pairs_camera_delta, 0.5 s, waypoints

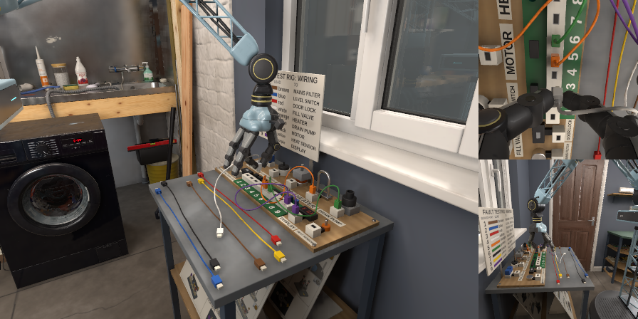R 61 6 907, -2 94 34, -88 14 -44, 5, tips 0 -16 175, 30 97 176, 0 13 177, -30 95 177. Base. Camera 447, -2 -93 -36

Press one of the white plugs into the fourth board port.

position x=+4 y=+29 z=+6 rotation rx=+0.0 ry=+0.1 rz=-0.4 grip=-5 thumb thumb_x=+0 thumb_y=+19 thumb_z=-8 index index_x=+0 index_y=+0 index_z=+0 middle middle_x=+0 middle_y=-30 middle_z=-16 ring ring_x=+0 ring_y=+0 ring_z=+0 | base forward=+0 left=+0 turn_left=+0.0
